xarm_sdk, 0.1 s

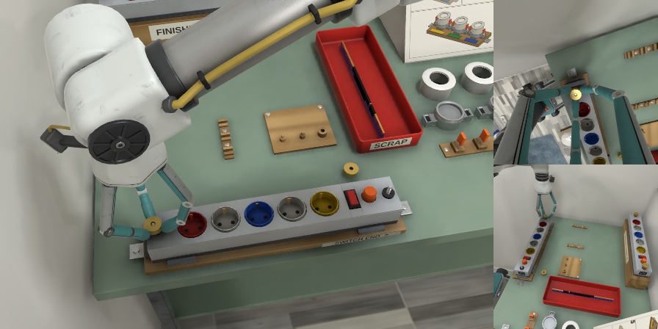R 475 185 72, 0 0 -100, 60 -80 0, 19, tips 0 -16 198, 13 8 199, -14 8 199. Camera 125 138 645, 58 -14 -80, -27 -96 -2
arm.set_servo_cartesian([475.2, 184.9, 72.2, -180.0, -0.1, 36.8])
arm.set_gripper_position(92)
arm.move_thumb(0.0, -16.2, 198.3)
arm.move_index(13.5, 7.5, 198.8)
arm.move_middle(-13.9, 7.6, 199.0)

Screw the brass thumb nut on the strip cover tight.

arm.set_servo_cartesian([475.5, 185.4, 72.2, -179.9, -0.1, 23.8])
arm.set_gripper_position(18)
arm.move_thumb(0.0, -11.5, 197.0)
arm.move_index(4.4, 5.4, 195.7)
arm.move_middle(-6.0, 3.1, 196.4)
